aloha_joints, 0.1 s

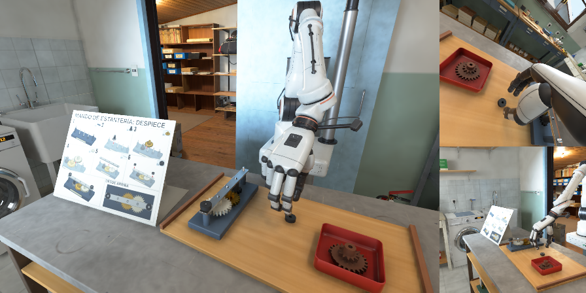R joints -19 3 126 -56 30 65, 575 121 935, 1 0 -100, 97 -24 1, 44, tips 21 34 176, 34 100 178, 9 99 178, -14 57 94, -30 56 85. Torso joints 484. Base. Camera 1104 210 1306, -80 -46 -38, -49 87 -2
[-0.337, 0.054, 2.202, -0.982, 0.531, 1.132, 0.32, 0.021, 0.034, 0.176, 0.034, 0.100, 0.178, 0.009, 0.099, 0.178, -0.014, 0.057, 0.094, -0.030, 0.056, 0.085, 0.484, 0.000, 0.000, 0.000]

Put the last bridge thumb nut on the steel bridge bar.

[-0.332, 0.064, 2.217, -0.968, 0.484, 1.124, 0.33, 0.021, 0.034, 0.176, 0.034, 0.100, 0.178, 0.009, 0.099, 0.177, -0.014, 0.057, 0.094, -0.030, 0.055, 0.084, 0.484, 0.000, 0.000, 0.000]
